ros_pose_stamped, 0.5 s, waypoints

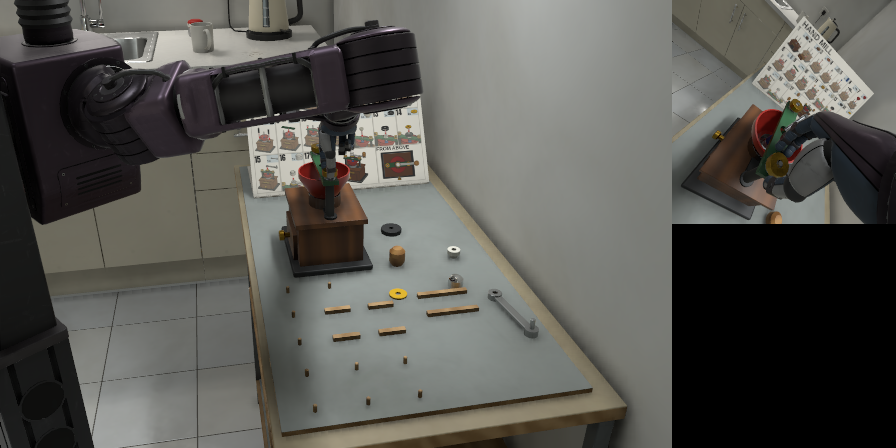R 438 -136 208, -1 -1 -100, 65 76 -2, 32, tips 13 17 104, 20 61 106, 5 62 105, -8 34 53, -18 33 48. Base. Camera -318 -889 656, 63 62 -46, 70 -72 0
pose: {position: {x: 0.4381, y: -0.1359, z: 0.2076}, orientation: {x: -0.346, y: -0.938, z: 0.008, w: 0.003}}
gripper: {position: 0.0324}
thumb: {thumb_x: 0.0132, thumb_y: 0.0167, thumb_z: 0.1040}
index: {index_x: 0.0200, index_y: 0.0615, index_z: 0.1058}
middle: {middle_x: 0.0053, middle_y: 0.0619, middle_z: 0.1054}
ring: {ring_x: -0.0080, ring_y: 0.0343, ring_z: 0.0529}
little: {little_x: -0.0183, little_y: 0.0331, little_z: 0.0485}
base: {forward: 0.0000, left: 0.0000, turn_left: 0.000}

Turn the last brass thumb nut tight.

pose: {position: {x: 0.4380, y: -0.1358, z: 0.2079}, orientation: {x: 0.127, y: -0.992, z: 0.001, w: 0.001}}
gripper: {position: 0.0256}
thumb: {thumb_x: 0.0122, thumb_y: 0.0207, thumb_z: 0.1050}
index: {index_x: 0.0201, index_y: 0.0573, index_z: 0.1060}
middle: {middle_x: 0.0053, middle_y: 0.0569, middle_z: 0.1054}
ring: {ring_x: -0.0080, ring_y: 0.0342, ring_z: 0.0559}
little: {little_x: -0.0174, little_y: 0.0331, little_z: 0.0500}
